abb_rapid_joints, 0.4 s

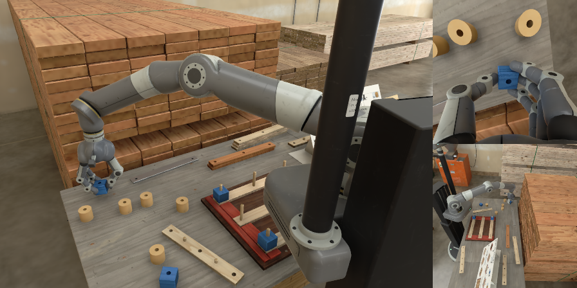R joints -47 72 16 45 -37 74 -46, 513 609 61, 0 4 -100, 10 99 4, 34, tips 0 -24 174, 30 18 175, 0 33 179, -30 17 175. Torso joints 855. Base. Camera -435 428 701, 85 -20 -48, -23 -97 0
MoveAbsJ [-46.7,72.2,16.4,44.9,-36.8,73.6,-45.9], vmax, fine, tool0;
g_MoveTo 34.1;
Set_thumb [0.0,-23.9,174.1];
Set_index [30.3,17.7,175.3];
Set_middle [0.0,33.4,179.0];
Set_ring [-30.3,17.4,175.3];
Set_torso [854.6];
Set_base [0.0,0.0,0.0];

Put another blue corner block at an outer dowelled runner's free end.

MoveAbsJ [-41.9,58.4,17.6,60.4,-35.5,72.4,-47.9], vmax, fine, tool0;
g_MoveTo 19.0;
Set_thumb [0.0,-9.8,170.0];
Set_index [30.3,16.7,175.0];
Set_middle [0.0,8.4,172.0];
Set_ring [-30.3,14.1,175.4];
